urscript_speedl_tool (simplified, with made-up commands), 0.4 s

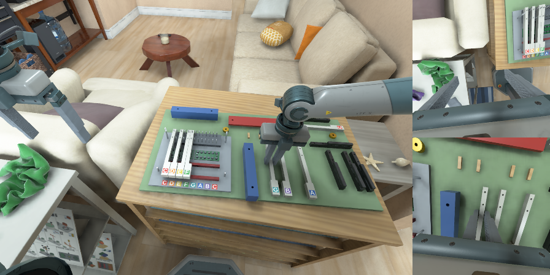R 227 558 358, 0 100 1, 100 0 -9, 17. L -366 350 299, 0 100 0, 100 0 -9, 128. Base. Camera 586, 0 77 64, 100 0 0

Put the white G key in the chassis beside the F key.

right: speedl(in_tool([0.000, 0.000, -0.022, 0.00, 0.00, 0.00]), a=5)
right: rq_move(237)
left: speedl(in_tool([0.000, 0.000, 0.000, 0.00, 0.00, 0.00]), a=5)
left: rq_move(0)
set_base([0.000, 0.000, 0.000])
